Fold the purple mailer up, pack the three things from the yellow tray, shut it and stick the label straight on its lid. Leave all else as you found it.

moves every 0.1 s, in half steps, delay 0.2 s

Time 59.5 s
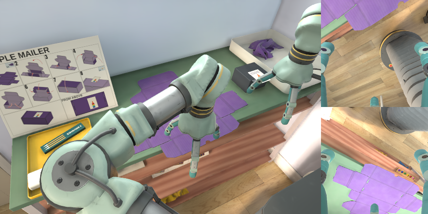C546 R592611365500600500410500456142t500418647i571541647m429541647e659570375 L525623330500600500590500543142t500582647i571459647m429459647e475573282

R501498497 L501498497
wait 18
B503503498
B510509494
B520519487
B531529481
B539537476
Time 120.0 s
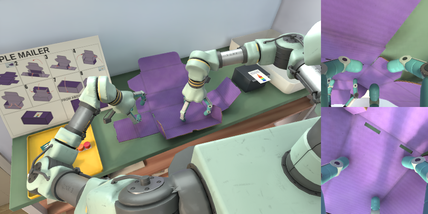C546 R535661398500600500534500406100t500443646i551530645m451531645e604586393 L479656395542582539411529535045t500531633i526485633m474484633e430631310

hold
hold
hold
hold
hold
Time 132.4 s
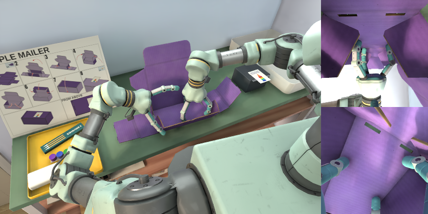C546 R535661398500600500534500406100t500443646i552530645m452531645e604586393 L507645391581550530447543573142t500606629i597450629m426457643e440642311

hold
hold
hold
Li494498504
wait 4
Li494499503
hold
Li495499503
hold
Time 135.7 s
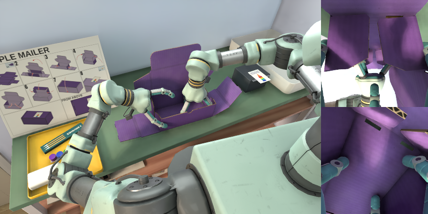C546 R536661398500600500534500406098t500443646i553529645m455528645e604586393 L506644391580551531445542572122t500583644i573463645m463479650e439641312

Lt499489504i490507504m488493500
Ri493498501 Lt499491503i493504503m488493500
R504522500i494499501m498500502 L516500500t499491503i493502503m490494500
R504512500t500498500i496500501m496501501 L516502500t499492503i494502502m492496499
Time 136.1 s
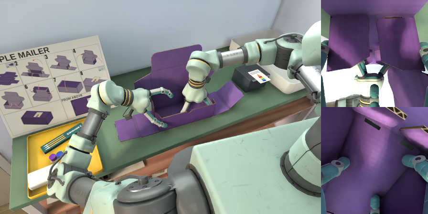C546 R536661398500600500534500406097t500444646i553529645m455528645e604586393 L506644391580551531445542572128t500584645i573462645m457475648e439641311

R504500500i497500501m495502501 Lt499493503i493501502m494497499
R503482498t500503500i493498501m499499501 L514502501
R503454496t500505500i490495501m507495501 Li494502503m497498500
R502422495t500515499i480489499m520488498 Lt500495502
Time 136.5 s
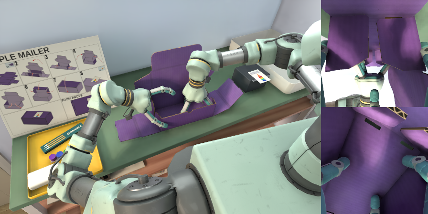C546 R536661398500600500534500406098t500444646i553530645m454528645e604586393 L506644391580551531445542572136t500584644i573461645m448470647e439641311

R502400495t500523497i471483495m530483494 Li497503502m498499500
R502396492t500496501i504502501m493504501
R503412494t500488501
R503444496
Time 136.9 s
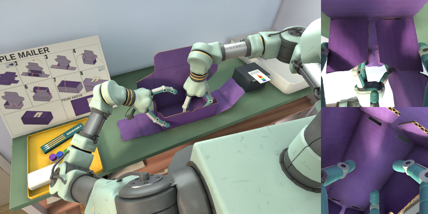C546 R536649398500600500534500406051t500462645i529516644m475515643e605576393 L507644391581550531446542573135t500581646i571458645m445468647e440642312

Ri507504500m492504500
hold
hold
L502498499500500500500
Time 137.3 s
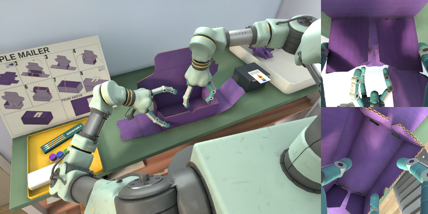C546 R536640398500600500534500406088t500448647i545526647m455526647e606572392 L507644391581550531446543573136t500581646i571458645m445468647e440642312

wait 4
R506474494 L503498496
R512454493501502502500t500502500i498499500m502499500 L504498495497500499500
R530446497497514504500t500506500i494497500m506496500 Lt500498501
R549460502495528507500t500502500i498499500m502499500
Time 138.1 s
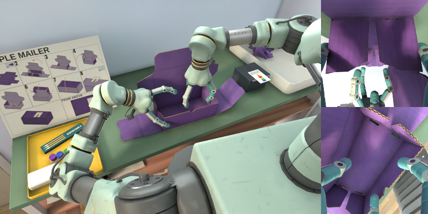C546 R536639397500600500534500406090t500447646i546526647m454526647e606570392 L507644391581550531446542573135t500581646i571458645m445468647e440642311

R566474507493538508500t500506500i492496499m508496499 L502500495499502498500
R571478509494542510500t500498500i501501500m498501500 L499500494499504498500
R574480509494544510500t500498500i502501500 L495500491499506498500
R571480509492544511500 L491498489499508498500
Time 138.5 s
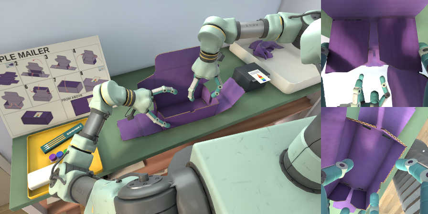C546 R542633398497600498523499403080t500452647i542524647m459524647e614569391 L508644391581550530446543573136t500581646i571458645m445468647e440642311

R573482508491544509500 L490498485497508499500
R578486509491542509500 L490498485497508499500
R590494514496532505500 L488500486498508501500
R605504520498522501500 L488500486500508500500
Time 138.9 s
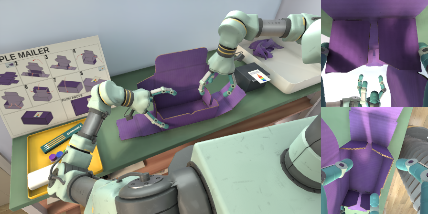C546 R554630399490599496498496400084t500450646i543525647m456525647e629571389 L507644389582550527449543575136t500581646i571458645m445468647e439641311

R611510523500514496500 L489498488499508498500
R616514523502510495500 L491498489499506498500
R614516524502508495500 L492498490
R614518524502508495500 L495498491498504501500
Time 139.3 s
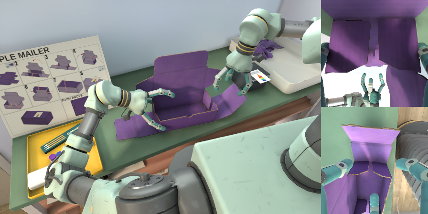C546 R570630403487599496482494402084t500450646i543525647m456525647e644572383 L505644387583550523453543577135t500581646i571458645m445468647e437640310

R617518525502508495500
R614518524503508494500 L498498497
R598516521502506495500
R577512515502506495500
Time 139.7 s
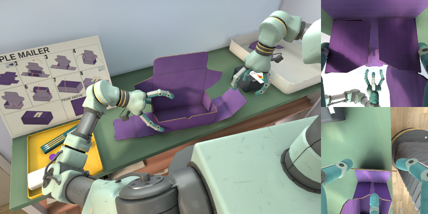C546 R589633407490599497477495403084t500450646i543525647m456525647e657574376 L504644386584550521455543578135t500581646i571458645m445468647e436639310

R546506509
hold
R506498499
hold
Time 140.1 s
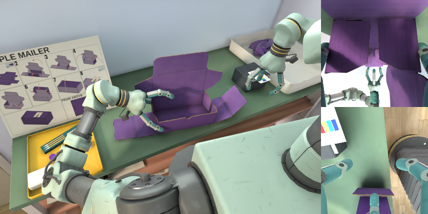C546 R604636410493600498473496404084t500450646i543525647m456525647e665576369 L504644386584550521455543578135t500581646i571458645m445468647e436639310

hold
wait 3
R499494498
hold
hold
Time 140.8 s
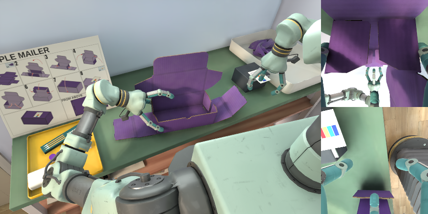C546 R605636410493600498473496404084t500450646i543525647m456525647e666576369 L504644386584550521455543578135t500581646i571458645m445468647e436639310

hold
hold
R498500492502500495500
R495504487503502489500
R491516484505502481500
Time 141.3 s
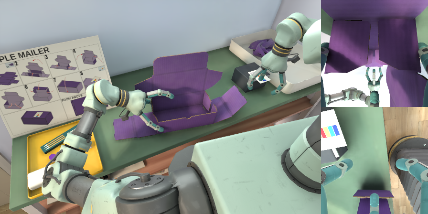C546 R605635410493600498473496404084t500450646i543525647m456525647e666575369 L504644386584550521455543578135t500581646i571458645m445468647e436639310

R490530487507504476500
R491538491507502476500
R492536493506500478500
R495522496504500486500
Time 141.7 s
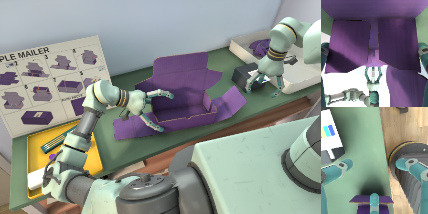C546 R604639409504600501472502404084t500450646i543525647m456525647e663575371 L504644386584550521455543578135t500581646i571458645m445468647e436639310

R498510497
hold
hold
hold
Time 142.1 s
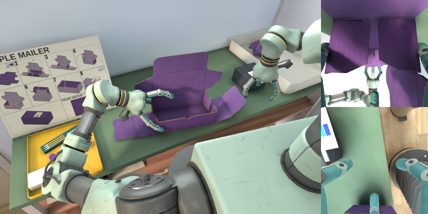C546 R604643408511599503472507404084t500450646i543525647m456525647e659575374 L504644386584550521455543578135t500581646i571458645m445468647e436639310

R486498499498500501500
R473498501497500504500
R455496502498500513500
R447492504499500523500
R446488505501500534500
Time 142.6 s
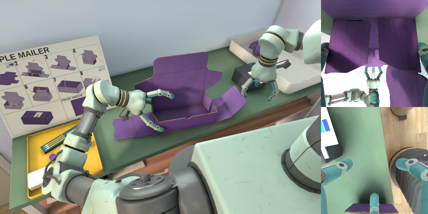C546 R600643409509600502472505404084t500450646i543525647m456525647e657576376 L504644386584550521455543578135t500581646i571458645m445468647e436639310

R447488504501498538500
R452488504499498544500e522524486
R455490505498498547500
R455492505497498548500
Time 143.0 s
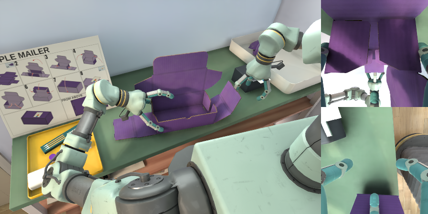C546 R592642410492600502472500404084t500450646i543525647m456525647e658579375 L504644386584550521455543578136t500581646i571458645m445468647e436639310

R452494504497496548500
R444498501499496548500
R437502498502496549500
R429508496502496549500
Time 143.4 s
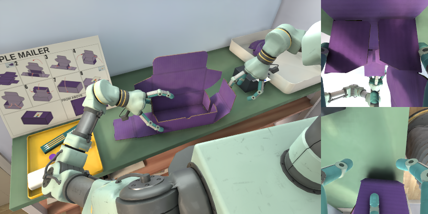C546 R583641411466594500475491404084t500450646i543525647m456525647e662584373 L504644386584550521455543578136t500581646i571458645m445468647e436639310

R425510493503494546500
R424510492505494538500
R423508490507496528500
R423504485507496521500
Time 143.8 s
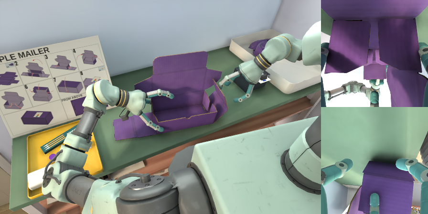C546 R571642410442581499481486403084t500450646i543525647m457525647e664592371 L504644386584550521455543578136t500581646i571458645m445468647e436639310

R428502485508498518500
R449502487507498512500
R473500492
hold
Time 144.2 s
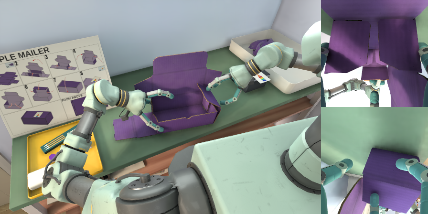C546 R557643408431572501485488402084t500450646i543525647m457525647e660599373 L504644386584550521455543578136t500581646i571458645m445468647e436639310

Lt500495502i496505502m501501500
Rm499501500 Lt499489503i492510504m507504501
Lt499484504i486514505m514508500
Lt499482504i483516506m517510500
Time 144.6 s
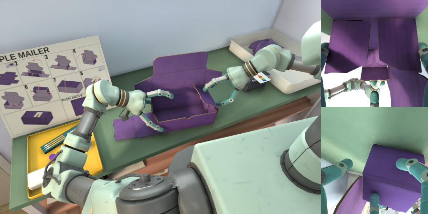C546 R556643408430572502486488402084t500450646i543525647m457525647e660599373 L504644386584550521455543578132t500579647i570459646m446469647e436639310

Lt499485503i485514504
Rm499500500 Lt499488501i487513502m506503499
Lt499491500i492512501m498499499
Lt499494500i495509501m493496500
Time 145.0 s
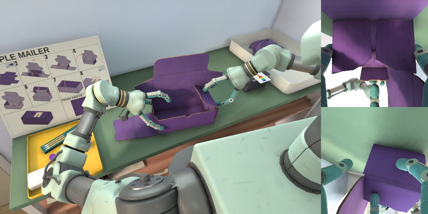C546 R556643408430572502486488402085t500450647i543525647m456526647e660599373 L503644386584550521455544578113t500574648i565461647m462478647e436639310

Lt499496501i496507501m491495500
Lt499497501i496505501m492495500
Lm494496500
Lt500497501i497504501m496497500
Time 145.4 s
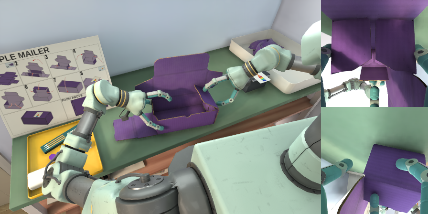C546 R556643408430572502486488402085t500450647i543525647m456526646e660599373 L504644386584550521455544578119t500575646i567462646m455474647e436639310

Lt500498501i497503501m497498500
Rm501499500 L500496496m497499500
Lm498499500
hold
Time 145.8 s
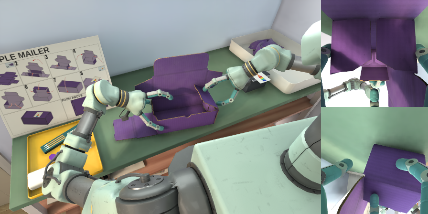C546 R556643408430572502485488402085t500450647i543525647m455525646e660599373 L504644386584550521455544578125t500577646i567461646m450471647e436639310

L498496497m499499500
Rm502500500 Lt500497501i497503502
Li497503501
hold
hold
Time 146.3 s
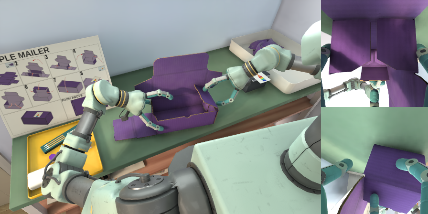C546 R556643408430572502486488402085t500450647i543525647m455525646e660599373 L503644386584550521455544578127t500577646i568460646m449470647e436639310

R494500494500504496500t500505500i496498500m505497500
R491504491501508493500 L501498497
R485508485502514487500i496498500
R482514485503518485500t500502500i497498500m504498500
R481518483504522482500t500506499i492495498m509495499
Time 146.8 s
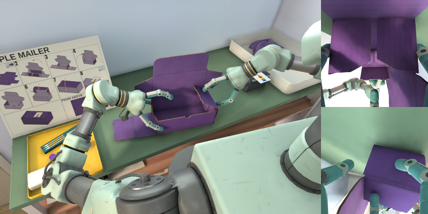C546 R556644408432573504483489402078t500454647i540523647m458524646e659598374 L503644386584550521455544578128t500577646i568460645m448470647e436639310

R485520485506522483500t500508499i491495498m511494499
R491522491514518483500t500510499i488493498m514492498
R495524496521512484500t500503500i497498500m506496500
R497526499526508485500t500501499i499499500m503498500
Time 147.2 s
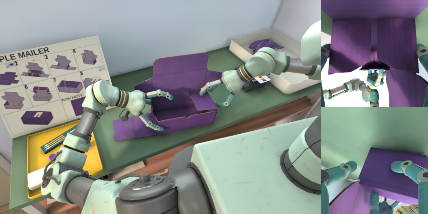C546 R553647405440579513470493405063t500461646i532519645m464521646e655598377 L503644386584550521455544578128t500577646i568460645m448470647e436639310

R497526499529506486500i501501499
R495528498529506486500t500500499m501499500
R495530498529504486500t500501499i499500499m503498500
R493526499523504480500t500502498i498499499m505498499
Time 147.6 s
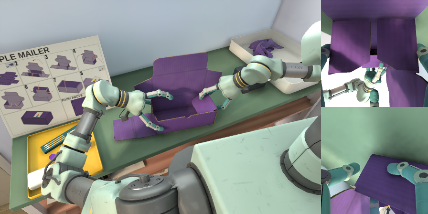C546 R553651406447581526466507406056t500463645i529517645m468519646e653599378 L503644386584550521455544578128t500577646i567460645m448470647e436639310

R493520499518506474500t500503499i497498499m506498499e446492530
R491516500515506469500t500503498i496497498m506497498e432480538
R491514500512508468500t500504498i496497497m507497497e427476538
R495514498511506466500i497498498e428478535
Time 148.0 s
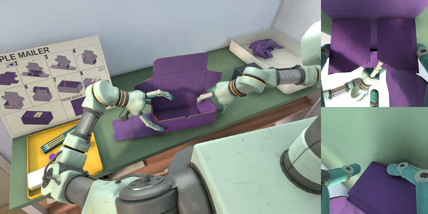C546 R552655406457582539465525410051t500466643i527516643m470516645e645599382 L503644386584550521455543578128t500577646i567460645m448470647e436639310

R497512499509508467500t500502498i498499498e424474533
R500510500509506470500t500501498i498499498m504499498
R502508499507506476500t500501498m504500498
Ri500500498
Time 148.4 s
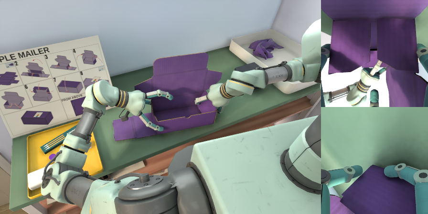C546 R551657407474585546467537413042t500470641i523513640m473513642e634595388 L503644386584550521455543578128t500577646i567460645m448470647e436639310

Rt500500499
Rt500500499i500500499m504501499
Rt500500499i500500499 L501496497500500500500
Rt500500499i499500499m504501499
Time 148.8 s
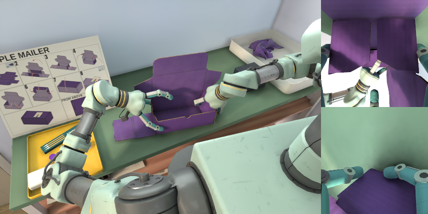C546 R551658407481585549468542415040t500471639i523513638m473512640e630593389 L503644386584550521455544578128t500577646i567460645m448470647e436639310

Rt500503496i496498491m508499491
R502502499t500508490i492495489m512496488
R503502501t500509490i491495490m514495488
R503502501501498497500t500509494i492495495m515494490
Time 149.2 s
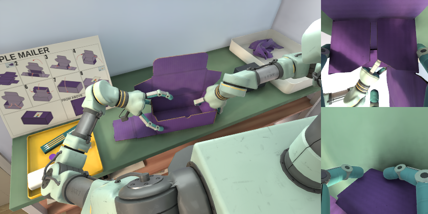C546 R551658407482586548469542415035t500473635i519511633m475512636e630593389 L503644386584550521455544578127t500577646i567460645m448470647e436639310

R504502500t500512497i488494495m519492488
R504502500t500509499m517492489
Ri492497497
R502502499t500507498i493499498m516491489
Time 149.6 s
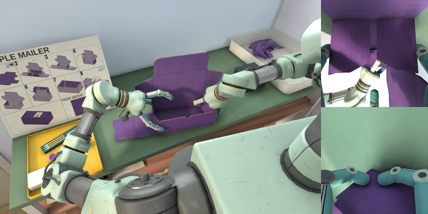C546 R551659407483586549469542415018t500484628i512505627m480510632e629593389 L504644386584550521455544578127t500577646i567460645m448470647e436639310

R502502499i493499498m517491489
R503504501t500507497i493499498m517490489
Rt500508497i492500498m517490489
R504504500
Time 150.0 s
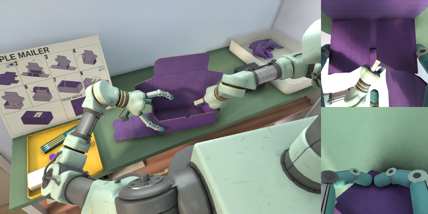C546 R552659407483586549469543415012t500487629i509502627m482509632e629593389 L504644386584550521455543578127t500576647i567459645m448470647e436639310

R504504500
hold
hold
Rt500506495m515490488
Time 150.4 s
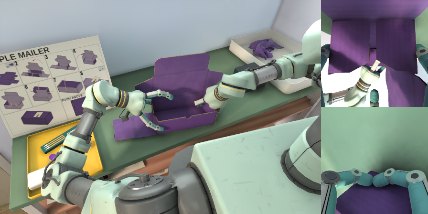C546 R552659407484586549469543415009t500489629i508502627m484508633e629593389 L504644386584550521455543578127t500576647i567459645m448470647e436639310

R503504501
hold
hold
Ri493502498m514491489
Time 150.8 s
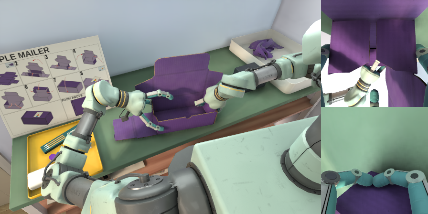C546 R552660407484586549469543415008t500489629i507501627m484508632e629593389 L504644386584550521455543578127t500576647i568459645m448470647e436639310

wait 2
R503508501i494504499m512491490
R503512501t500505496i496505500m511492491
R503520501t500504497i496505501m510492493
R503528501i497506502m509493494e508510498
R503532501t500502500i498502500m510496493e503510498
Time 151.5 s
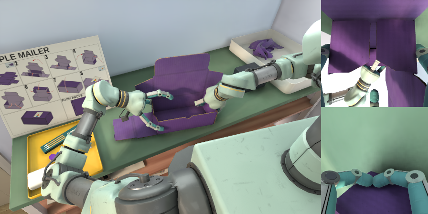C546 R552660407484586549469543415008t500489628i507501627m484507632e629594389 L504644386584550521455543578127t500576647i568459645m448470647e436639310

R503534501m509497494e503510498
Re505516497
R504532503502494503500t500502500
Ri499503501
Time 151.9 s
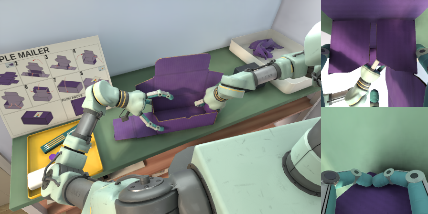C546 R552661407484586548469542415008t500488628i507501627m485506631e628592390 L504644385584550522455543578127t500576647i568459645m448470647e436639310

hold
hold
R504530503m508499496
R504534503e511520496
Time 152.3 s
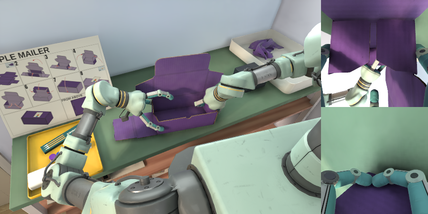C546 R552661407484587547469541414008t500487629i508500627m485505631e628592390 L504644385584550522455543578127t500576647i568459645m448470647e436639310

R504536503e507520496
R504538503e505516497
R504540503
Rt500503500
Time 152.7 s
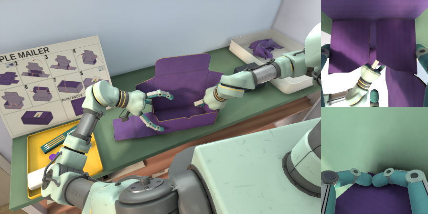C546 R552661407484587547469541414008t500487629i508500627m485505630e627591390 L504644385584550522455543578127t500576647i568459645m448470647e436639310

R505538504
hold
hold
R505532504t500507497i494501497m513497493
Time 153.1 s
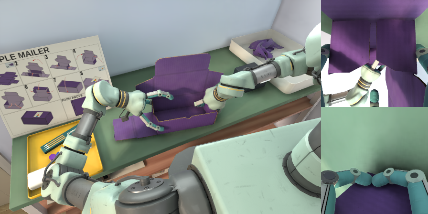C546 R552661407484587546469540414009t500487629i508500627m485504630e627590390 L504644385584550522455543578127t500576647i568459645m448470647e436639310

R505524502t500511494i489498493m518494488
R505516502507492505500
R504506500
R503500498
R503496498
R503494498507494508500
